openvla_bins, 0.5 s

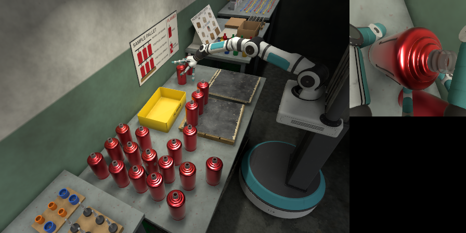R 66 -379 1732, -63 45 63, 20 -69 70, 94, tips 0 -60 147, 111 -36 131, 31 42 147, -31 42 147, -113 -37 129. Base. Camera 1040, -8 -72 -69

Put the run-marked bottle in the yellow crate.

128 129 129 128 128 128 107 128 137 128 128 128 128 130 131 128 131 125 127 128 128 128 128 128 128
